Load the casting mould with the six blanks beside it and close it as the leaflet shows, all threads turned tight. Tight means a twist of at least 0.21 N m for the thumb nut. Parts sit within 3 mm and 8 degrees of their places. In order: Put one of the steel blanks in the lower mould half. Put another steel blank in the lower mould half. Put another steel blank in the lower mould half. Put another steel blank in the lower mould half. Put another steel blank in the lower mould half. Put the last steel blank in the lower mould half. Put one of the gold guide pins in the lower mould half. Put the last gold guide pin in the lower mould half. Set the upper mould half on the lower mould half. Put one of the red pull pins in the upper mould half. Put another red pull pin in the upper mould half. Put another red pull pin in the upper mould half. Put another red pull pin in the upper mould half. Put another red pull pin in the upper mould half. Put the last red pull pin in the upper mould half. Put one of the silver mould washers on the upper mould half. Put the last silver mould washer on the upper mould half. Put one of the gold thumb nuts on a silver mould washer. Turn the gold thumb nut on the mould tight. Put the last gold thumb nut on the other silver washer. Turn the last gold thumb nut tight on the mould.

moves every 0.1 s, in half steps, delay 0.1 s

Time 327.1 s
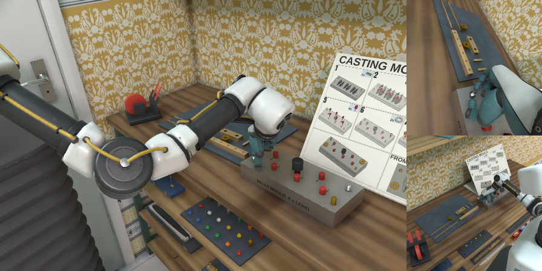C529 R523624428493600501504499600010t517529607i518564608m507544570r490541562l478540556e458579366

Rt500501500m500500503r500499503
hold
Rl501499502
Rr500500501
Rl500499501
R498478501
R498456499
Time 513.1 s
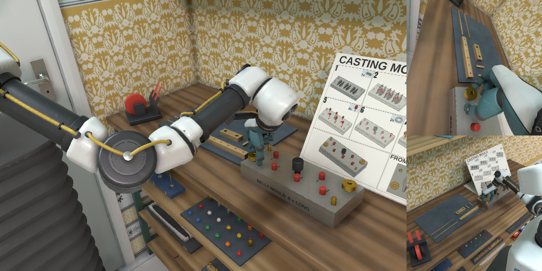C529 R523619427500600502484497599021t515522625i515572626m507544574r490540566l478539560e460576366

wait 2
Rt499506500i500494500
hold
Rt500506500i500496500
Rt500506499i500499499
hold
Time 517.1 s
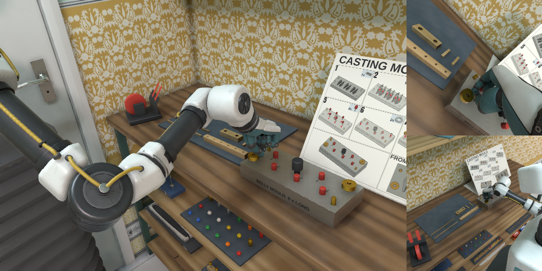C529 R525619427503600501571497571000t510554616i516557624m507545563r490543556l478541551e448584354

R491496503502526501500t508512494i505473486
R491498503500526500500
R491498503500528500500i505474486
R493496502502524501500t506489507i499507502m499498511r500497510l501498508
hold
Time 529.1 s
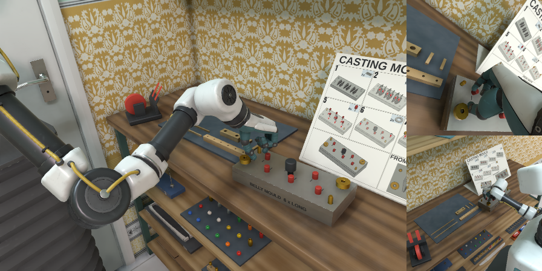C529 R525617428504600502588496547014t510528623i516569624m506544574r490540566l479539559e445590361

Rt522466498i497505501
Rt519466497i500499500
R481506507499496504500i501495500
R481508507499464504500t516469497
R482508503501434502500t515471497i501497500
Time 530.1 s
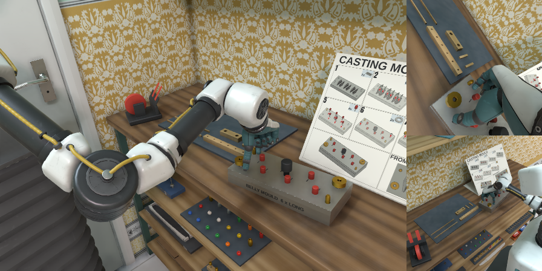C529 R523618427501600501529498596048t529495623i515573626m507544574r490540566l479539559e454578354

R499496502500422500500t488524501
R497496503500450500500t492518500
R497496503500482500500
R496496499i500503500
hold
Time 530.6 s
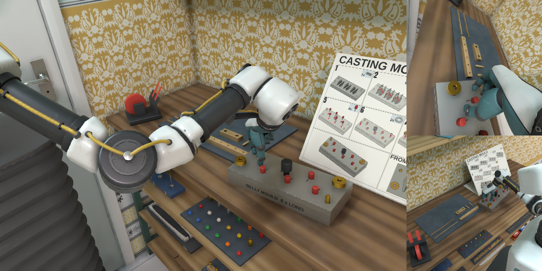C529 R524618427500600503484497599021t516521625i515570625m507544574r490540566l479539559e460576366

Ri500503500
R499492498i500503500
R499486496
R497470495
R497456497i500499500
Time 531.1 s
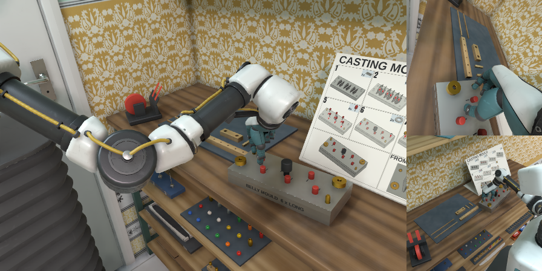C529 R524617427500600502484498599022t516521625i515573625m507544574r490540566l479539559e460575366

R496452499
R498458499
R498476499
hold
hold
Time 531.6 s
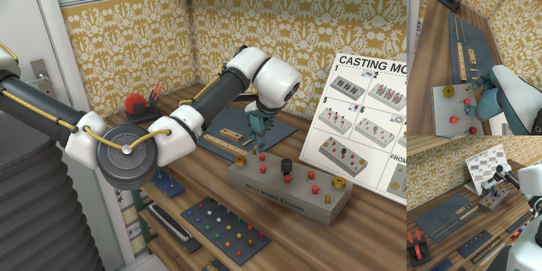C529 R524608426500600502484498599022t516521625i515572625m507544574r490540566l479539559e462572363

hold
R496494501t499497500i500505501m499500504
Rt499487502i502514502m499505523
Rt499475501i504525501m498528544
Rt501474499i506523499m497551543
Rt501480497i506518497m499551525
Rm503535506
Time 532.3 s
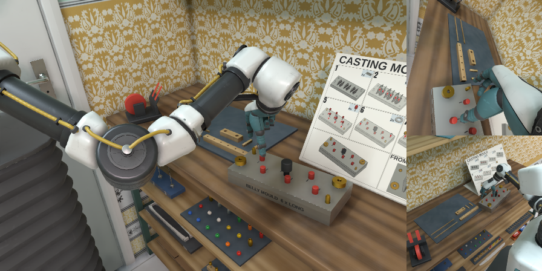C529 R524608426500600502484498599071t515498626i519597627m503570619r490540566l479539559e462572363

Rm503517500
Rm502507499
R496498499501498498500t500505501i501495500m501494499
R490498497500492500500t500513502i501488501m500489500
R482500497500484500500t500515501m500488500
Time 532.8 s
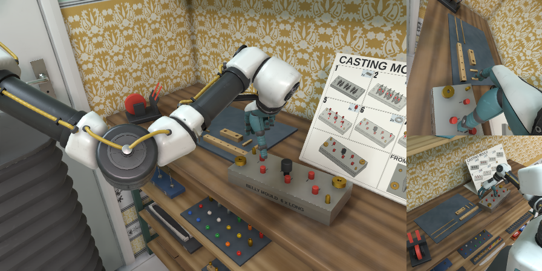C529 R524608426500600503484497599096t515489623i523602626m506604625r490540566l479539559e462572363

R472504496500474500500t500512500m500487500
R464506493500468500500t499509500i500494499m500488500
R462506493500466500500t499511500i500491499m500488500
R466504494500468500500t500512499i500491499m500488500
R475502494499476502500t500510500i500489500m500495500
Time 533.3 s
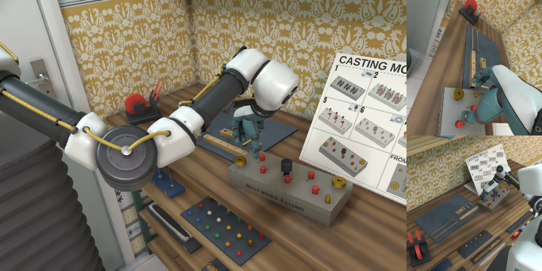C529 R517610425500600503461497592061t515509625i524586626m506583625r490540566l479539559e462572363

R480500496499484502500t500502500i500495500m500495500
R488500498500492500500t500502500i500495500
Rt500502500i500498500
Rt501513498i499493499m500494498r500501498l500500498
Rt500504500i500498500m500497500r499500500l500499500
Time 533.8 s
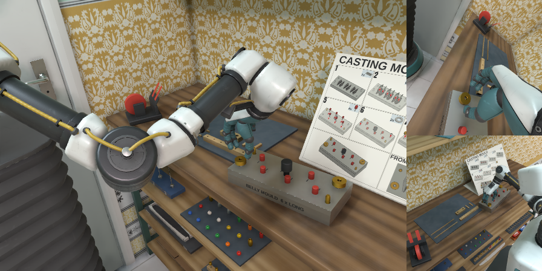C529 R513611424499600503449497586042t515518624i524576625m506575625r490540566l479539559e461573364

R498498501t500498500m500501500r500500501l500500501
R498512501m500503501r500500501l500500501
R496526499
R496530499499498502500
R498526499
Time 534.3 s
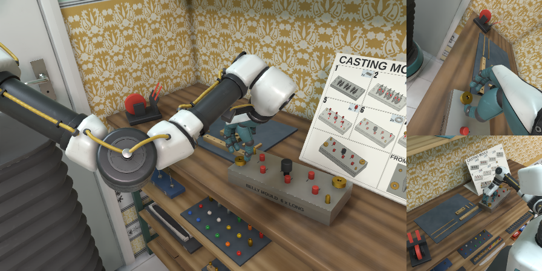C529 R513614424499600503449497586039t515520624i524574625m506574625r490540566l479539560e461574365

R498516501
hold
hold
hold
hold
Rt500505500i500495500m500495500
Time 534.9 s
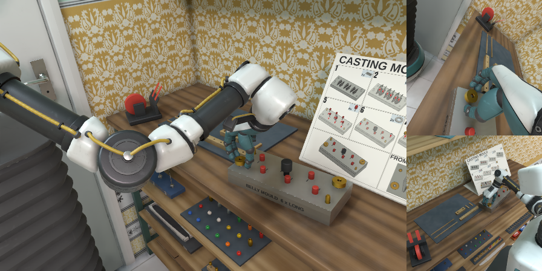C529 R513618424498600502448497585040t515519624i524574625m506574625r490540566l479539560e460576367

hold
Rt500505500i500495500m500495500
Rt500504500i500495500m500495500
Rt500504500i500495500m500495500
Ri500495500m500495500
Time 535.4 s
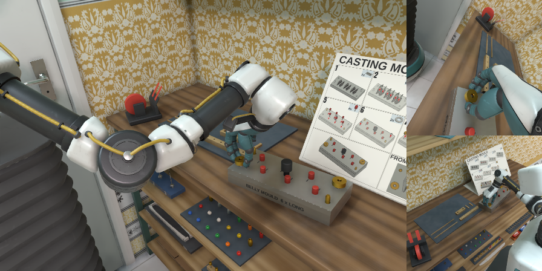C529 R513618424498600502448497585026t515526624i524567625m506567625r490540566l479539560e460576367

Rt500499500i500499500m500495500
Rm500498500
Rt501513497i499493498m500495498r500500499l500500499
Rt502525492i498488496m500490495r500500497l500500497
Rt502524492i498488496m500489495l501500497
Ri498487496r500500497
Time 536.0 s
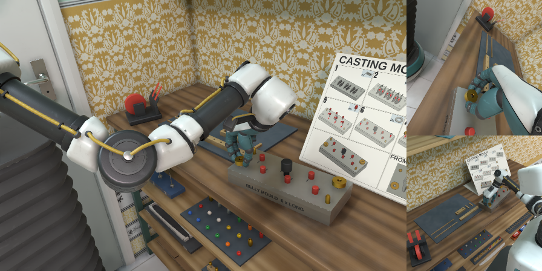C529 R513618424498600502448497585021t515528624i524564625m506563625r490540564l478539558e460576367

Rr500500497l501501498
Rl501501498
Rr500500497l500500498
Rl500500498
Rr500501497l500500498
hold
R496494501r500501498l500501498
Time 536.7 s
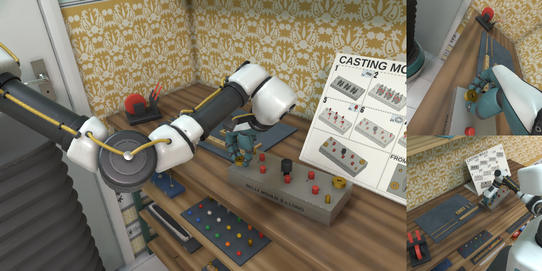C529 R513618424498600502448497585020t515528624i524564625m507563625r490540559l479540554e460576367

hold
hold
R496494501500508500500t503523493r499501499l500501499
R496494501500514500500
R496494499501516498500
R496494499501516498500t505527491i498487496m499488495r500501499
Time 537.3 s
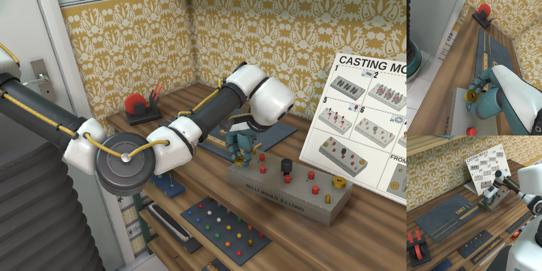C529 R513618424498600502453497588020t514528624i524563625m507562625r490542556l478542551e459576365

R496494501500516500500t506530489i498485495m499486494
R498494501500516500500t508533487i498484494m499485493
R498496501500516500500
R496494501500516500500
Rt510533487
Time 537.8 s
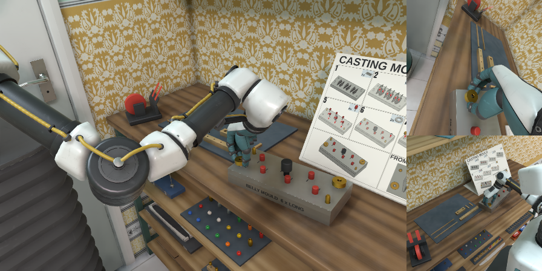C529 R513618424498600502466497594019t511528624i525562625m507563625r490543556l478542551e458575359

R498494501502504499500
hold
Rt512533486m498484492
R496496501500502500500
R496496501500508500500
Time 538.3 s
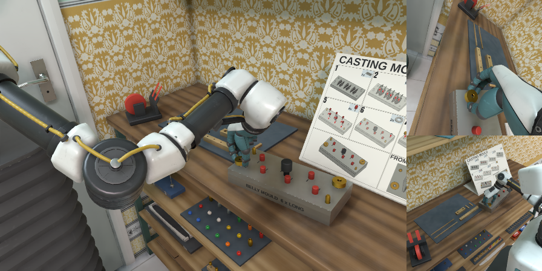C529 R513618424499600503470497595019t511528624i525562625m505562625r490543556l478542551e458575356

R496494501500514500500t513533486i496485494m500485493
R496494501500518500500
R496494501500518500500
R498494501500514500500
R498496501500510500500t516533486
